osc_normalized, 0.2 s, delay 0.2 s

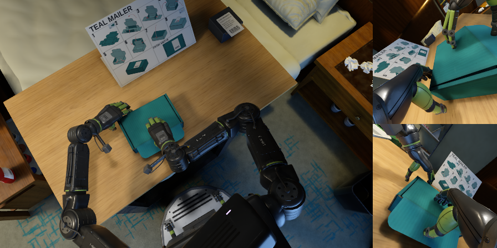R 468 5 78, 32 0 -95, 95 1 32, 79, tips 15 -1 124, 21 93 126, 4 93 125, -12 94 122, -27 92 108. L 604 95 46, 14 -23 -96, -32 91 -26, 85, tips 15 3 124, 21 -98 126, 4 -96 125, -13 -97 121, -28 -97 106. Base. Camera 155 45 1125, 26 -15 -95, -49 -87 1

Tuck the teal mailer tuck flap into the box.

[0.028, 0.001, 0.053, 0.003, -0.148, 0.005, -0.39, 0.000, 0.000, 0.000, 0.000, 0.000, 0.000, 0.000, 0.000, 0.000, 0.000, 0.000, 0.000, 0.000, 0.000, 0.000, 0.000, 0.000, 0.000, 0.000, 0.000, 0.000, -0.76, 0.000, 0.000, 0.000, 0.000, 0.000, 0.000, 0.000, 0.000, 0.000, 0.000, 0.000, 0.000, 0.000, 0.000, 0.000, 0.000, 0.000, 0.000]
